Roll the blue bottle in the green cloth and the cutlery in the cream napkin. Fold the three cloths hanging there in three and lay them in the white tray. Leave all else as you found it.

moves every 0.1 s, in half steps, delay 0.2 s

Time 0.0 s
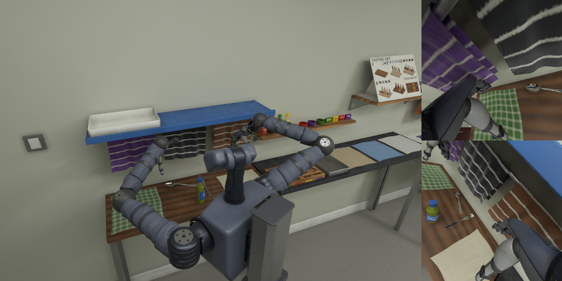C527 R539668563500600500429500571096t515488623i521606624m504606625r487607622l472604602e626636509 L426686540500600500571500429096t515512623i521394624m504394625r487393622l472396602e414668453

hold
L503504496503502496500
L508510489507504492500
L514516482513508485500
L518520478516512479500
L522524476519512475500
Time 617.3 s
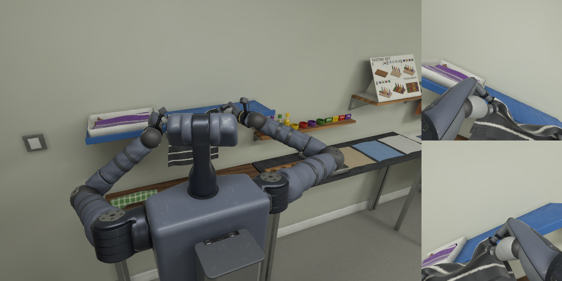C527 R505603530408531523513469594000t515539625i516552626m507545563r490543556l478542551e613623460 L456602511552531580574530440000t515460626i516447626m507455563r490457556l478458551e391643429

R499462498e500462500 L499462498e500462500
R500460500e500462500 L498462501e500462500
R500464500e500464500 L500464500e500462500
R500466500e500464500 L500466500e500464500
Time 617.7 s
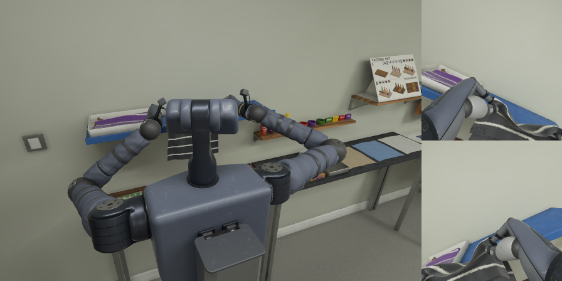C527 R505594530408531523513469594000t515539625i516552626m507545563r490543556l478542551e613614460 L456594511552531580574530440000t515460626i516447626m507455563r490457556l478458551e391635429

R500464500e500464500 L499462498e500464500
R502462499e500464500 L499462498e500464500
R499464498e500464500 L499466498e502466499
R499464498e500462500 L500464500e502464499
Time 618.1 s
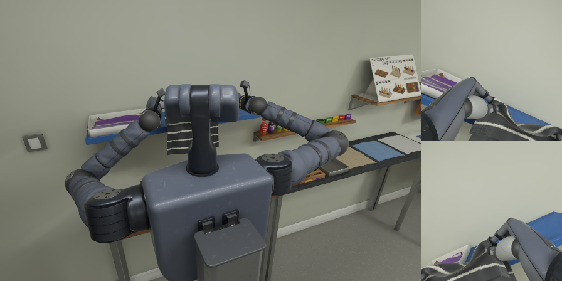C527 R505586530408531523513469594000t515539625i516552626m507545563r490543556l478542551e613606460 L456586511552531580574530440000t515460626i516447626m507455563r490457556l478458551e391627429

R500466500e502460499 L500464500e499462498
R500472500e503462496 L500472500e498466496
R500480500e502476499 L500482500e498480496
Re500490500
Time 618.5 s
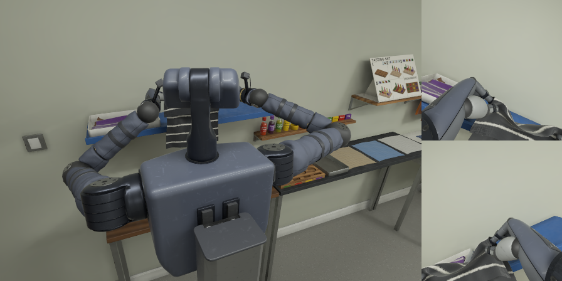C527 R505578530408531523513469594000t515539625i516552626m507545563r490543556l478542551e613598460 L456578511552531580574530440000t515460626i516447626m507455563r490457556l478458551e391619428

R500498500 L500498500
hold
hold
hold
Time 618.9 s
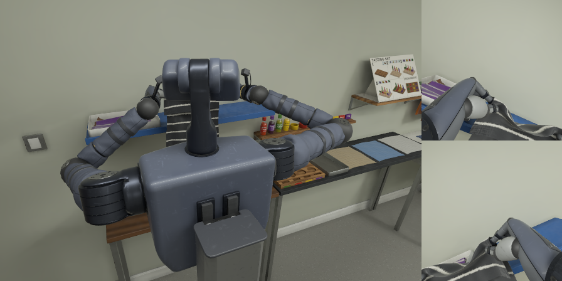C527 R505576530408531523513469594000t515539625i516552626m507545563r490543556l478542551e613595460 L456576511552531580574530440000t515460626i516447626m507455563r490457556l478458551e391616428

hold
hold
R494492496 L494492496
R487486495 L487486495
R481480494500502500500 L479480495
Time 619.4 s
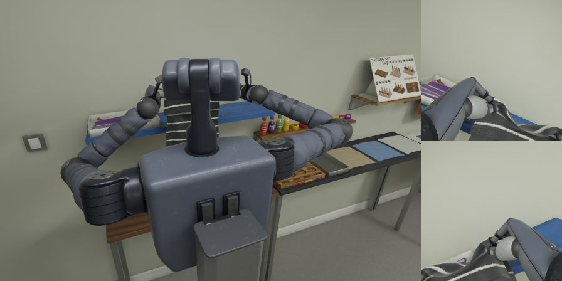C527 R505576530408531523513469594000t515539625i516552626m507545563r490543556l478542551e613595460 L456576511552531580574530440000t515460626i516447626m507455563r490457556l478458551e391616428

R476474492 L474476493
R474472493 L471474492501500502500
R472474494501500502500 L471474492503498501500
R474474493 L471474492
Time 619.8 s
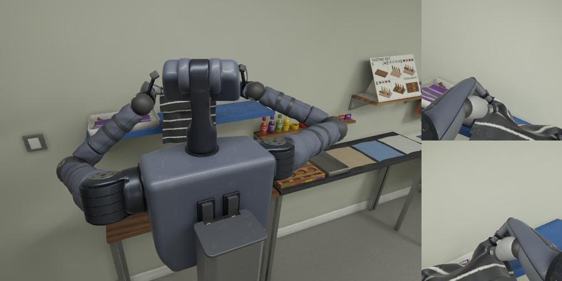C527 R501572529408531524514469594000t515539625i516552626m507545563r490543556l478542551e610595463 L452572510552531580574530440000t515460626i516447626m507455563r490457556l478458551e389614427

R474474493 L474476493
R472476494 L472476494e482484486
R472476494503502501500 L470476493503500501500e478484482
R471476494 L469476491
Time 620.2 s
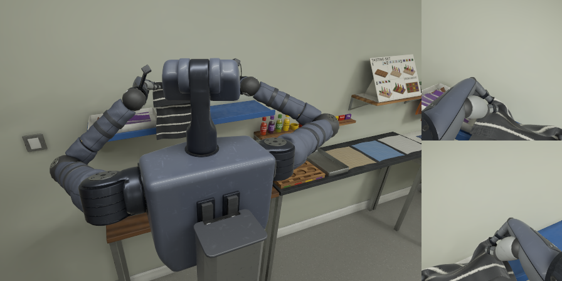C527 R495566528408530524514469594000t515539625i516552626m507545563r490543556l478542551e605594469 L445566508551531580575531441000t515460626i516447626m507455563r490457556l478458551e386612425

R470478493 L469480491
R470480493 L468480494
R471482494501500502500 L468480494
R468482494 L468482494503498501500
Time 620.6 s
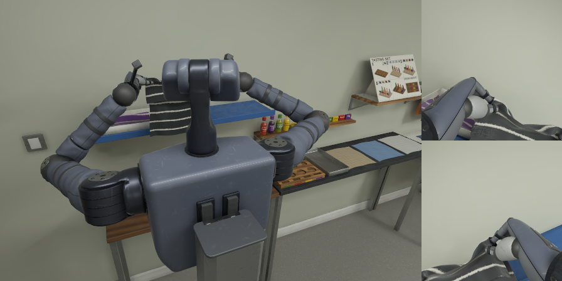C527 R488561526408530525515468594000t515539625i516552626m507545563r490543556l478542551e599593475 L438561507551530581574532441000t515460626i516447626m507455563r490457556l478458551e382609421

R468484494e468488520 L468484494
R468484494e473488518 L467486492
R467486492501502502500e467488519 L464486491
R465486493 L465486493
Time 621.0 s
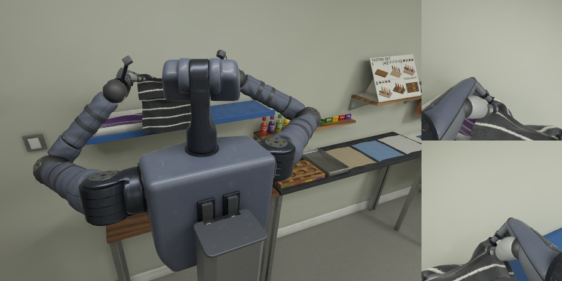C527 R481557525408529525515468593000t515539625i516552626m507545563r490543556l478542551e592591479 L431557505550529581575533442000t515460626i516447626m507455563r490457556l478458551e378607417

R465486493 L465486493502500499500
R466488494 L466488494
R466488494 L466488494
R466488494502500499500 L465488493e483490475
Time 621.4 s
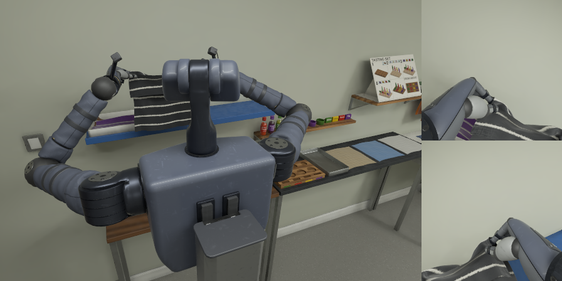C527 R474554524408528526516468593000t515539625i516552626m507545563r490543556l478542551e585589484 L423554504550528582575533442000t515460626i516447626m507455563r490457556l478458551e375607413

R465488493503500501500 L465488493
R465488493 L465488493503500501500
R465488493 L463488494
R466488494 L464490495
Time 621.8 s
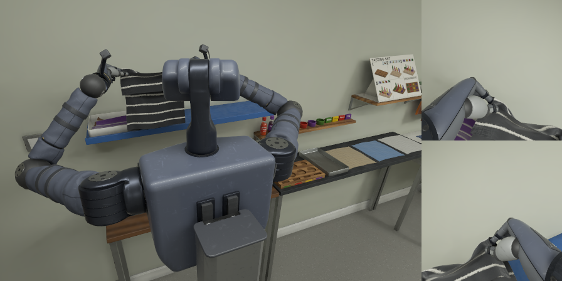C527 R466552523408528526516467593000t515539625i516552626m507545563r490543556l478542551e577588487 L416552503550528582575533443000t515460626i516447626m507455563r490457556l478458551e372605408

R465490497 L464490495
R465492497e466488508 L464490495
R465492497501502502500e468488507 L465492497502498499500
R462492496 L465492497
